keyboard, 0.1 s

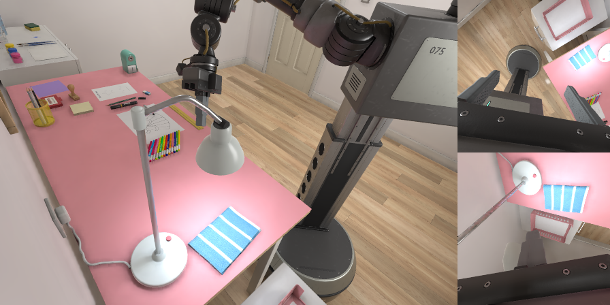R -32 354 526, 2 84 -54, 50 45 74, 0. L 510 43 380, 0 100 0, -100 0 6, 110. Camera 732, 7 65 76, 99 -11 0

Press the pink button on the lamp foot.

R> a19 f11 w6 q2
